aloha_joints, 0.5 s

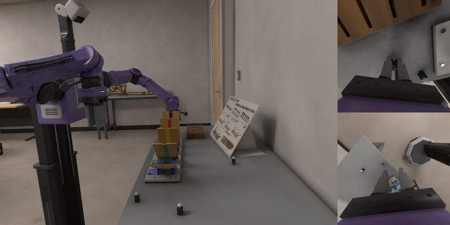R joints 155 87 41 128 59 126 106, 372 -340 299, 0 0 -100, -94 33 0, 30. L joints 114 75 30 88 82 64 -30, 441 518 28, 0 0 -100, -34 -94 0, 15. Torso joints 817. Base. Camera 806 -1020 472, -25 95 -19, 97 24 -5
[1.995, 1.301, 0.530, 1.532, 1.433, 1.111, -0.528, 0.16, 2.712, 1.512, 0.723, 2.235, 1.023, 2.197, 1.853, 0.32, 0.817, 0.000, 0.000, 0.000]

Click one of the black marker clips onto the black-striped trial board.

[2.374, 1.444, 0.520, 1.752, 1.157, 1.552, -0.388, 0.00, 2.712, 1.513, 0.723, 2.235, 1.021, 2.198, 1.851, 0.32, 0.818, 0.000, 0.000, 0.000]
